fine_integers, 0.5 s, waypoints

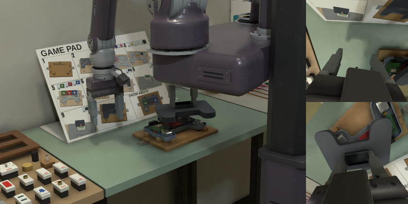R 286 -150 88, 0 -1 -100, 65 76 -1, 57. L 407 64 82, 0 0 -100, -36 -93 0, 72. Base. Camera -493 962 546, 60 -74 -32, -78 -62 -4
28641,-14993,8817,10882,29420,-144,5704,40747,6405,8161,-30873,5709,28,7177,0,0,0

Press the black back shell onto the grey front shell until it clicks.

29686,-9905,7999,3598,31239,-34,4886,40754,6437,8149,-30865,5726,23,7177,10,2,4
